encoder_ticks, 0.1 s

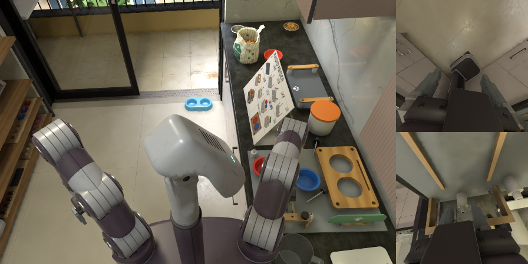R joints 25 54 30 87 -20 46 -5, 255 -341 63, -61 1 -79, -2 -100 0, 42. L joints 45 20 13 137 0 10 -6, 240 369 207, 0 0 -100, 64 -77 0, 94. Torso joints 853. Base. Camera -285 -31 1260, 64 1 -77, -3 -100 -4
2334,2657,2395,3041,1816,2566,1994,42,2563,2273,2196,3603,2047,2164,1985,94,853,0,0,2048

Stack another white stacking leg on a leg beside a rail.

2343,2678,2415,3037,1793,2529,2012,42,2563,2274,2197,3603,2046,2164,1986,94,853,0,0,2048
